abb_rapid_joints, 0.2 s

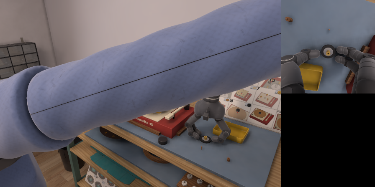R joints 125 54 -133 111 -71 14 42, 697 -420 20, -1 1 -100, -16 99 1, 44, tips 0 -34 159, 15 33 161, -15 32 160. Torso joints 567. Base. Camera 29 -657 506, 69 61 -39, 65 -76 -3
MoveAbsJ [125.4,54.1,-132.7,110.8,-71.1,14.2,42.2], vmax, fine, tool0;
g_MoveTo 44.1;
Set_thumb [0.0,-34.3,158.7];
Set_index [15.2,32.6,160.7];
Set_middle [-15.2,32.0,160.4];
Set_torso [566.5];
Set_base [0.0,0.0,0.0];

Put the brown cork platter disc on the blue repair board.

MoveAbsJ [126.0,54.1,-132.4,110.8,-71.8,14.8,42.1], vmax, fine, tool0;
g_MoveTo 43.6;
Set_thumb [0.0,-33.1,158.6];
Set_index [15.2,32.8,160.6];
Set_middle [-15.2,32.6,160.3];
